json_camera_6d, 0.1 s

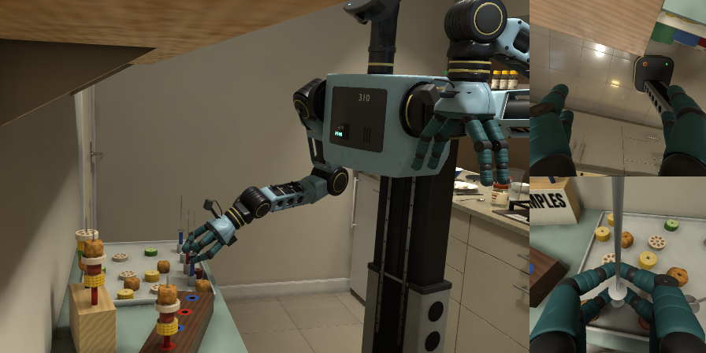R -196 201 1371, -77 59 -23, -41 -18 89, 0, tips 19 -6 128, 19 3 127, -19 11 130, -19 -11 130. L 299 -12 810, -4 98 18, -50 -18 85, 112, tips 19 66 131, 19 -66 131, -19 -66 131, -19 66 131. Base. Camera 548, 4 -98 -18
{"right": {"position": [-0.196, 0.201, 1.371], "rotation": [-0.488, -0.784, -0.383, -0.409, -0.183, 0.894], "gripper": 0.000, "thumb": [0.019, -0.006, 0.128], "index": [0.019, 0.003, 0.127], "middle": [-0.019, 0.011, 0.130], "ring": [-0.019, -0.011, 0.130]}, "left": {"position": [0.299, -0.012, 0.810], "rotation": [-0.863, 0.055, -0.501, -0.503, -0.180, 0.846], "gripper": 0.112, "thumb": [0.019, 0.066, 0.131], "index": [0.019, -0.066, 0.131], "middle": [-0.019, -0.066, 0.131], "ring": [-0.019, 0.066, 0.131]}, "base": [0.000, 0.000, 0.000]}

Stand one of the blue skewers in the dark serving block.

{"right": {"position": [-0.193, 0.172, 1.336], "rotation": [-0.473, -0.777, -0.416, -0.465, -0.181, 0.867], "gripper": 0.000, "thumb": [0.019, 0.010, 0.119], "index": [0.019, -0.019, 0.112], "middle": [-0.019, -0.020, 0.111], "ring": [-0.019, 0.020, 0.110]}, "left": {"position": [0.299, -0.012, 0.810], "rotation": [-0.863, 0.054, -0.501, -0.503, -0.179, 0.846], "gripper": 0.112, "thumb": [0.019, 0.066, 0.131], "index": [0.019, -0.066, 0.131], "middle": [-0.019, -0.066, 0.131], "ring": [-0.019, 0.066, 0.131]}, "base": [0.000, 0.000, 0.000]}
